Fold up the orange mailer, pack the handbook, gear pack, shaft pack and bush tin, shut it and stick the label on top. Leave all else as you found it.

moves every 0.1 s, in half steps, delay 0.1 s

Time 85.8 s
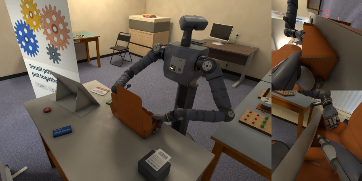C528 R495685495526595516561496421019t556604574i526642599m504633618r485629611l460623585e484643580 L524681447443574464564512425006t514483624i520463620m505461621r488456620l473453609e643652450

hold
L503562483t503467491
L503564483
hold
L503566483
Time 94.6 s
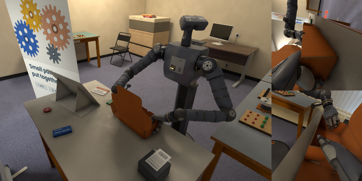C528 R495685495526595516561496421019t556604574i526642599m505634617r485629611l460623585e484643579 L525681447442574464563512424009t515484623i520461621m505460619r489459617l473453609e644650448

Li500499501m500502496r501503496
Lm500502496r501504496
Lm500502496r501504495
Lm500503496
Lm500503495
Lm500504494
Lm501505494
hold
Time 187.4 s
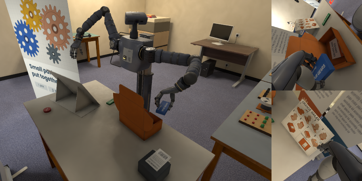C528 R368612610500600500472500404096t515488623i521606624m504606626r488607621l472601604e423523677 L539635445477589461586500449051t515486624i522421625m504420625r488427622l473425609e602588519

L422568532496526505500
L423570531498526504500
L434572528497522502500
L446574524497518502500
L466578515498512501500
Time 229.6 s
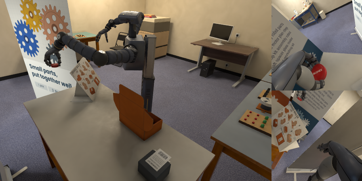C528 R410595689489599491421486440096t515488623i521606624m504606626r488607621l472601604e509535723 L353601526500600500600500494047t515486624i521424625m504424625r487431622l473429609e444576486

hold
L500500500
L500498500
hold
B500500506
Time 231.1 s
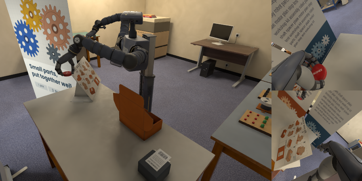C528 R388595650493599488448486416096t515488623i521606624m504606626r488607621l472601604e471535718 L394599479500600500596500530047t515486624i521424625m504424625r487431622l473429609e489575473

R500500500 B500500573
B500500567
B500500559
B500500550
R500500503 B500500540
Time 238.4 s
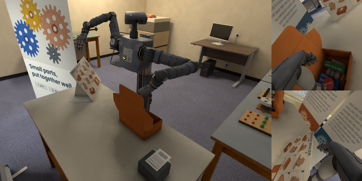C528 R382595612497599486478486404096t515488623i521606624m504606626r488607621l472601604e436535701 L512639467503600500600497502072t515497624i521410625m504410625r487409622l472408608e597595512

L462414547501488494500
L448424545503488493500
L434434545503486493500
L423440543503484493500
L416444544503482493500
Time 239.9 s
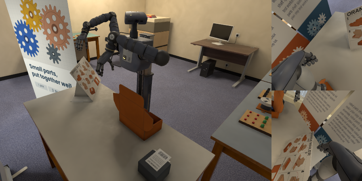C528 R381595612497599486478486404096t515488623i521606624m504606626r488607621l472601604e436535700 L448601496521597513585475546072t515497624i521410625m504410625r487409622l472408608e536570478

L391498507504482492500
L393498508504480495500e389476523
L399500506504482495500e396480530
L409498507502484496500e406486533
L432500505502488496500e428492530
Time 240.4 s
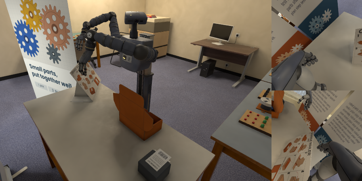C528 R381595612497599486478486404096t515488623i521606624m504606626r488607621l472601604e436535701 L422600498525595520575468557072t515497624i521410625m504410625r487409622l472408608e505564482

L454500501502492499500
L479500498500496500500
hold
hold
hold
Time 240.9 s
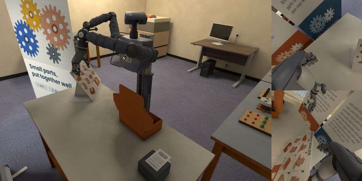C528 R381595612497599486478486404096t515488623i521606624m504606626r488607621l472601604e436535701 L411600498526594523570465562072t515497624i521410625m504410625r487409622l472408608e493563487

hold
B500500494
B500500483
B500500470
R501500504 L498498504 B500500458
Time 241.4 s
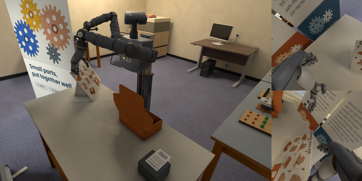C528 R382595615497599486475486404096t515488623i521606624m504606626r488607621l472601604e438535702 L407600501526594522573466560072t515497624i521410625m504410625r487409622l472408608e491563487

L496498505 B500500447
B500500438
R500500503 L500500503 B500500432
B500500427
L501500502 B500500424
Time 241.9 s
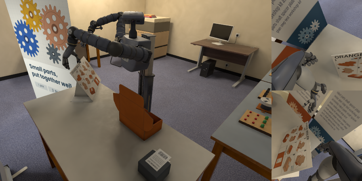C528 R386595642494599487455486412096t515488623i521606624m504606626r488607621l472601604e458535713 L386600525531594516584466543072t515497624i521410625m504410625r487409622l472408608e466563493

B500500422
B500500423
B500500427
B500500432
B500500439
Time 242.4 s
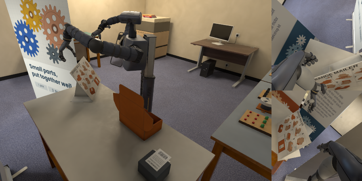C528 R397595671491599489434486427096t515488623i521606624m504606626r488607621l472601604e489535722 L368600558534594507592466520072t515497624i521410625m504410625r487409622l472408608e434563508

B500500448
B500500458
L500500497 B500500469
B500500482
R498500497 L499500496
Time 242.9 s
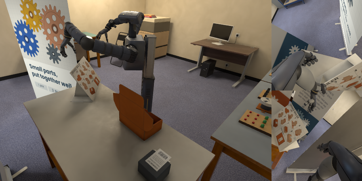C528 R411595690489599491421486440096t515488623i521606624m504606626r488607621l472601604e509535723 L360600585534594500594466502072t515497624i521410625m504410625r487409622l472408608e417563522

L501500494
hold
hold
hold
L506508501t500498500i500502500m500502500r500501500l500502501
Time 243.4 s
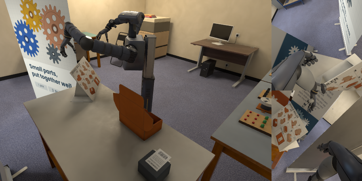C528 R411595690489599491421486441096t515488623i521606624m504606626r488607621l472601604e510535723 L360600585534594501594466502072t515497624i521410625m504410625r487409622l472408608e416563523

L512518499t500495500i500505500m500505500r500505500l500505501
L518532497
L523544498i500502500m500501500r500504500
L529552499t501488500i500506500m500503500r500502500
L529552499t500497500i500502500m500501500
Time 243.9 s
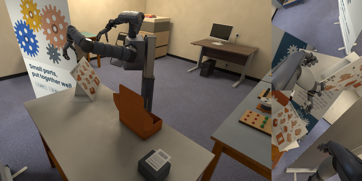C528 R411595690489599491421486441096t515488623i521606624m504606626r488607621l472601604e510535723 L365608584534594501594466502063t515492624i521415625m504414625r487414622l473413609e417566519

L527546500t501490500i500506500m500504500
L524542500t500505500i500498500m500500499
L522536499m500499500e505510486
L520532500m500499500e505506489
L517528500
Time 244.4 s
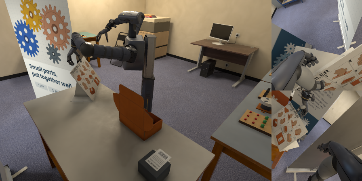C528 R411596690489599491421486441096t515488623i521606624m504606626r488607621l472601604e510535723 L371620584534594500594466502058t515489625i521416625m504416625r487415622l473413609e418571514

L516526501
L510520500
L507512500
hold
hold
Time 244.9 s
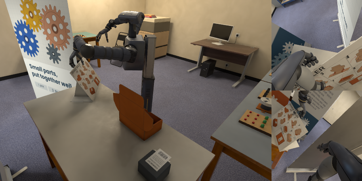C528 R411595690489599491421486441096t515488623i521606624m504606626r488607621l472601604e510535723 L374625584534594501594466502060t515490625i521416625m504416625r487415622l473413609e418573512

L500500500
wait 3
Lt500495500i500505500m500505500r500505500l500504500
hold
Lt500495500i500505500m500505500r500505500l500504500
Lt500496500i500505500m500505500r500505500l500504500
Lt500496500i500505500m500505500r500505500l500504500
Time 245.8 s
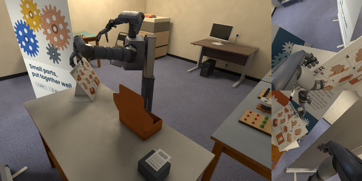C528 R411595690489599491421486441096t515488623i521606624m504606626r488607621l472601604e510535723 L374625584534594501594466502051t515486625i521421625m504421625r487420622l473418609e418573512

Lt500496500i500505500m500505500r500505500l500504500
Lt500496500i500505500m500505500r500505500l500504500
Lt500496500i500505500m500505500r500505500l500504500
Lt500496500i500505500m500505500r500505500l500504500
Lt500495500i500505500m500505500r500505500l500504500
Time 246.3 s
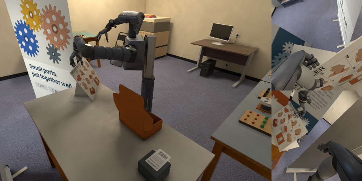C528 R411595690489599491421486441096t515488623i521606624m504606626r488607621l472601604e510535723 L374625584534594501594466502037t515481625i521428625m504428625r487428622l473424609e418573512

Lt500495500i500505500m500505500r500505500l500504500
Lt500495500i500505500m500505500r500505500l500504500
Lt500495500i500505500m500505500r500505500l500505500
Lt499495500i500506500m500505500r500505500l500505500
Lt499495500i500506500m500505500r500506500l500505500
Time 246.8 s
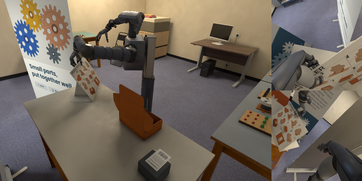C528 R411595690489599491421486441096t515488623i521606624m504606626r488607621l472601604e510535723 L374625584534594501594466502024t516474625i521435626m504435625r487434622l473429609e418573512

Lt500495500i500506500m500505500r500506500l500505500
Lt500495500i500506500m500505500r500506500l500506500
Lt500494500i500506500m500505500r500506500l500506500
Lt500495500i500506500m500505500r500506500l500506500
Lt500494500m500505500r500505500l500506500
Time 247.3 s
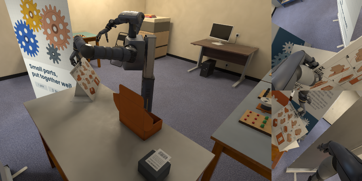C528 R411595690489599491421486441096t515488623i521606624m504606626r488607621l472601604e510535723 L374625584534594501594466502008t515467625i521444626m504443626r487443622l472438609e418573512

Lt500494500m500504500l500506500
Lt500494498i500505498m500502499r500502499l500508500
Lt502481492i499512495m500504497r501504498
Lt504470485i498518492m500507495r501506497l501503499
Lt505466482i498518491m501508495r501505498l502504499
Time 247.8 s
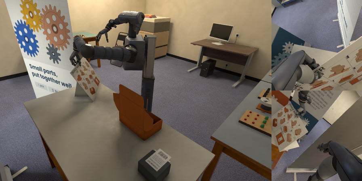C528 R411596690489599491421486441096t515488623i521606624m504606626r488607621l472601604e510535723 L374625584534594500594466502000t515463625i521449626m504448625r487448622l471448610e418573512

Li497519491m501508496
Ll502503499
Lt504468484i498520491l502503499
Lt503468484
L500498500
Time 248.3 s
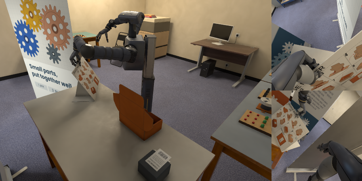C528 R411595690489599491421486441096t515488623i521606624m504606626r488607621l472601604e510535723 L374625584535594501594465501000t516461624i522449626m505449625r488449622l472449610e418574512

hold
hold
hold
hold
L500498500
Lm500507496l503503499
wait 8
L500498500
hold
hold
L504494502500498503500
L511492502499498506500
L520488500499500508500t503468484m501506497l502503498
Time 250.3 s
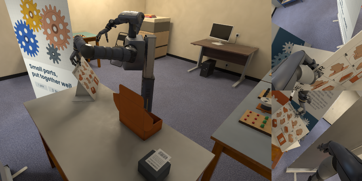C528 R411596690489599491421486441096t515488623i521606624m504606626r488607621l472601604e510535723 L375625585534594501594466502000t516461624i521449626m504449625r488449622l473449610e419573512

L528484502499500513500
L534482500498500514500
L537482500498500514500
L540482501498500511500
L543482501500500510500
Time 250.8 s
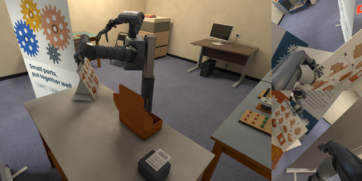C528 R411595690489599491421486441096t515488623i521606624m504606626r488607621l472601604e510535723 L383621585522597501597478502000t516461624i521449626m505449625r488450621l473450609e422571508

L543482501499500508500
L543482501e511480492
L538476502t502468484i497521490l501501500e511476495
L532472499500498500500
L519464492500496500500
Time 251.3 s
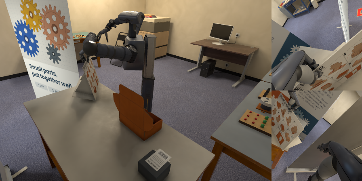C528 R411595690489599491421486441096t515488623i521606624m504606626r488607621l472601604e510535723 L394615585517598500598483502000t516461624i522448626m505449625r488450621l473451609e425567505

L506462484500490500500
L490470465500480500500
L481482450499472498500
L476490436499466498500
L475496432500464500500
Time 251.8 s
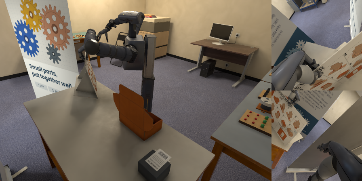C528 R411596690489599491421486441096t515488623i521606624m504606626r488607621l472601604e510535723 L392609577517598503597483519000t516461624i522449626m505449625r488450621l473451609e429564502

L474498430500462500500
L473498431500462500500e522502479
L474498433498462501500e522500479
L474498433498462501500e519504482
L475498432499462498500e516506484
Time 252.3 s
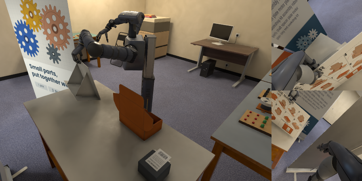C528 R411595690489599491421486441096t515488623i521606624m504606626r488607621l472601604e510535723 L385608558515599509584483551000t516461624i522449626m505449625r488450621l473451609e435565495

L474498430499462498500m500505498r500502499l499501499e514508485
L475498434498464501500e513504488
L477498440498466501500
L483498456500474500500
L490498473500484500500
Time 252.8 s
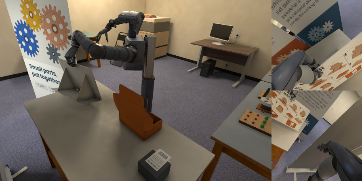C528 R411595690489599491421486441096t515488623i521606624m504606626r488607621l472601604e510535723 L378608541511598513563483576000t516461624i522449626m504449625r487450621l472451608e439567491

L495498486498492501500
hold
hold
Li496522489l501500500
hold
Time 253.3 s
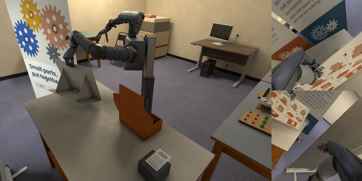C528 R411595690489599491421486441096t515488623i521606624m504606626r488607621l472601604e510535723 L377609538510599514559483579000t516461624i522449626m504449625r487450621l472451608e439568491

hold
L501502502
L501508502
L502518499
L500524497
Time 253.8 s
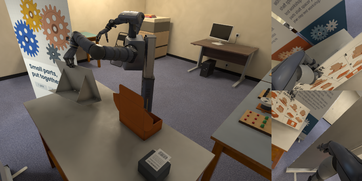C528 R411595690489599491421486441096t515488623i521606624m504606626r488607621l472601604e510535723 L377610538510599514559483579000t516461624i522449626m504449625r487450621l473451609e439568491

L498526494
L493524490
L487522482
L484516474502500499500
L481512470503500498500
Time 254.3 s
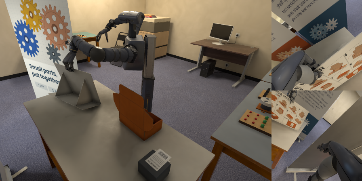C528 R411596690489599491421486441096t515488623i521606624m504606626r488607621l472601604e510535723 L375617535510599514559483579000t516461624i522449626m504449625r487450621l473451609e440571490

L478512466503500498500
L477514465505500496500
L478514466508500494500e506502495
L478516469510500493500e503502498
L479516471510500493500
